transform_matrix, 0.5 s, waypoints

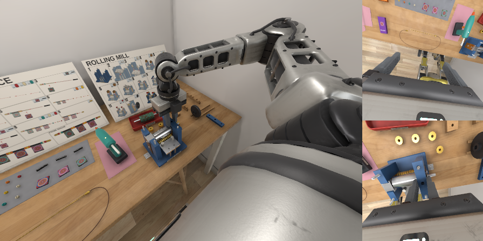R 376 -232 119, 0 0 -100, 0 -100 0, 21. L 342 207 351, 0 0 -100, 0 -100 0, 110. Base. Head -40 46. Camera 102 -52 462, 53 -45 -72, -64 -77 0
right matrix: 1.000 0.001 0.004 0.376 0.001 -1.000 -0.004 -0.232 0.004 0.004 -1.000 0.119; gripper: 0.021
left matrix: 1.000 0.001 0.000 0.342 0.001 -1.000 0.000 0.207 0.000 0.000 -1.000 0.351; gripper: 0.110
base: 0.000 0.000 0.000
head: -0.699 0.804

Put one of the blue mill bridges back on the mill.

right matrix: 1.000 0.001 0.003 0.376 0.001 -1.000 -0.004 -0.233 0.003 0.004 -1.000 0.119; gripper: 0.036
left matrix: 1.000 0.001 0.001 0.343 0.001 -1.000 0.000 0.207 0.001 0.000 -1.000 0.351
